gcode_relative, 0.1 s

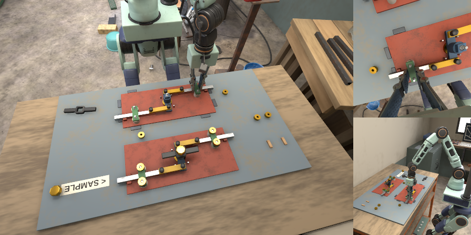R 387 169 58, 0 0 -100, 1 -100 0, 21. Base. Camera 863 -27 615, -51 12 -85, 20 98 2

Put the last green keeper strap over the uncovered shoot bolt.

G91 G1 X0.0 Y0.0 Z0.0 A0.0 B0.0 C0.0 S36.0
